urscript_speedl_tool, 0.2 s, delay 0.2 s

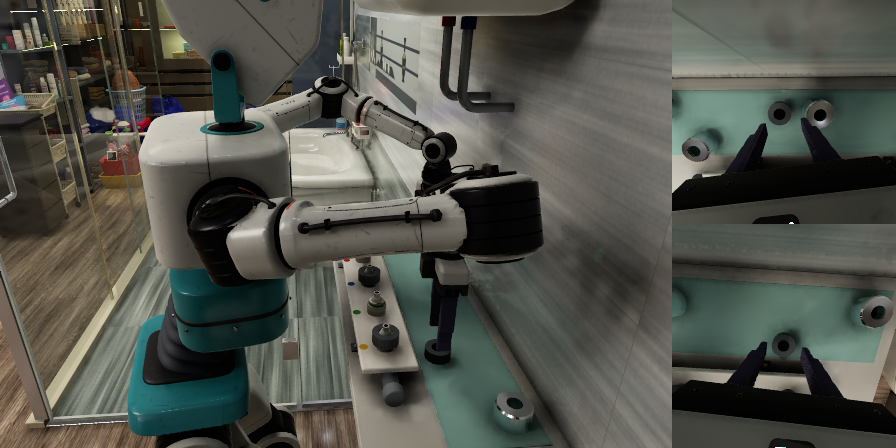R 188 556 744, -1 100 0, -2 0 -100, 63. L 224 551 1052, -1 100 0, 21 0 -98, 63. Base. Camera 614, 0 41 91, 100 1 0

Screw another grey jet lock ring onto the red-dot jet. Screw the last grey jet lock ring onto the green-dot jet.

speedl(in_tool([0.002, -0.001, 0.001, 0.00, 0.00, 0.00]), a=5) # right
rq_move(130) # right
speedl(in_tool([0.004, -0.003, 0.000, 0.00, 0.00, 0.00]), a=5) # left
rq_move(130) # left
set_base([0.000, 0.000, 0.00])
